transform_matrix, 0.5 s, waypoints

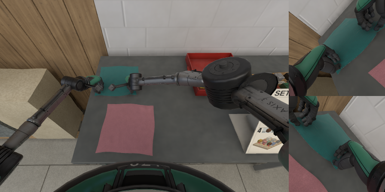R 549 75 15, 5 -1 -100, 96 26 4, 10, tips 16 35 124, 21 60 125, 4 60 126, -13 61 122, -28 63 109. L 547 252 15, 6 -1 -100, -97 24 -6, 9, tips 15 -35 124, 21 -59 125, 4 -60 125, -13 -58 122, -28 -60 109. Base. Head 0 54. Camera 78 0 622, 58 0 -82, 0 -100 0
right matrix: -0.264 0.963 0.045 0.549 0.964 0.264 -0.008 0.075 -0.020 0.042 -0.999 0.015; gripper: 0.010; thumb: 0.016 0.035 0.124; index: 0.021 0.060 0.125; middle: 0.004 0.060 0.126; ring: -0.013 0.061 0.122; little: -0.028 0.063 0.109
left matrix: -0.244 -0.968 0.057 0.547 -0.970 0.244 -0.013 0.252 -0.001 -0.058 -0.998 0.015; gripper: 0.009; thumb: 0.015 -0.035 0.124; index: 0.021 -0.059 0.125; middle: 0.004 -0.060 0.125; ring: -0.013 -0.058 0.122; little: -0.028 -0.060 0.109
base: 0.000 0.000 0.000
head: -0.001 0.942

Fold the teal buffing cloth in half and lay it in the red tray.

right matrix: -0.262 0.964 0.046 0.548 0.965 0.262 -0.009 0.074 -0.021 0.042 -0.999 0.013; gripper: 0.001; thumb: 0.015 0.042 0.125; index: 0.021 0.051 0.126; middle: 0.004 0.050 0.126; ring: -0.013 0.051 0.122; little: -0.027 0.054 0.109
left matrix: -0.244 -0.968 0.055 0.547 -0.970 0.244 -0.013 0.252 -0.001 -0.057 -0.998 0.013; gripper: 0.000; thumb: 0.015 -0.040 0.124; index: 0.021 -0.052 0.125; middle: 0.004 -0.052 0.125; ring: -0.013 -0.050 0.122; little: -0.028 -0.052 0.109
head: -0.004 0.940
